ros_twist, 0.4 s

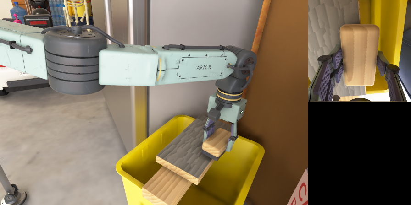R 826 -258 451, 1 0 -100, 42 -91 0, 55. Camera 454 -626 845, 34 81 -48, 92 -38 2

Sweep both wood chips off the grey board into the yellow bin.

twist: {linear: {x: 0.013, y: -0.027, z: 0.110}, angular: {x: 0.00, y: 0.00, z: 0.00}}
gripper: {position: 0.042}
